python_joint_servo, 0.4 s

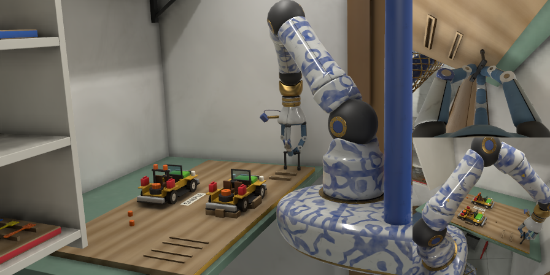R joints 26 38 -39 99 29 54 13, 339 -388 78, 1 0 -100, 0 -100 0, 5, tips 0 -18 147, 6 3 146, -6 3 146. Torso joints 486. Base. Camera -203 1212 471, 46 -86 -20, -89 -46 -6
arm.servo_j([0.449, 0.657, -0.685, 1.729, 0.506, 0.935, 0.232])
arm.gripper.move(0.005)
arm.move_thumb(0.000, -0.018, 0.147)
arm.move_index(0.006, 0.003, 0.146)
arm.move_middle(-0.006, 0.003, 0.146)
torso.move(0.486)
base.move(0.000, 0.000, 0.000)

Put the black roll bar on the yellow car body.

arm.servo_j([0.423, 0.603, -0.717, 1.708, 0.462, 1.001, 0.265])
arm.gripper.move(0.000)
arm.move_thumb(0.000, -0.006, 0.142)
arm.move_index(-0.007, -0.004, 0.137)
arm.move_middle(0.007, -0.004, 0.137)
